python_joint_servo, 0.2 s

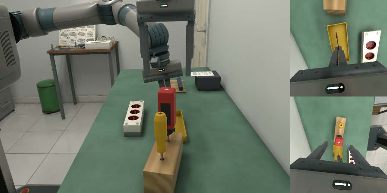R joints 119 28 -116 72 -63 88 -40, 714 -239 278, 1 0 -100, -98 22 0, 94. L joints 98 3 -108 68 95 -72 155, 728 -49 81, 17 0 -98, -98 -1 -17, 4. Torso joints 646. Base. Camera 697 -825 443, -6 93 -37, 100 5 -4
right.servo_j([2.071, 0.497, -2.019, 1.250, -1.103, 1.529, -0.704])
right.gripper.move(0.094)
left.servo_j([1.710, 0.051, -1.892, 1.193, 1.656, -1.252, 2.712])
left.gripper.move(0.004)
torso.move(0.646)
base.move(0.000, 0.000, 0.000)

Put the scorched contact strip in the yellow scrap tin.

right.servo_j([2.071, 0.497, -2.019, 1.248, -1.103, 1.530, -0.705])
left.servo_j([1.677, 0.041, -1.902, 1.175, 1.635, -1.232, 2.712])
left.gripper.move(0.000)
